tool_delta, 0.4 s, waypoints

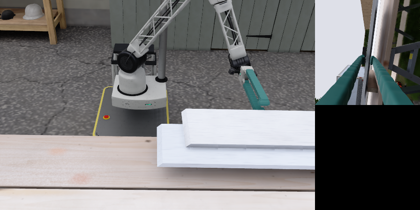R 479 789 1140, 1 0 -100, 0 100 0, 32. Camera 1655, 2 57 82, 100 -3 0

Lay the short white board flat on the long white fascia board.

R501500500500500500468
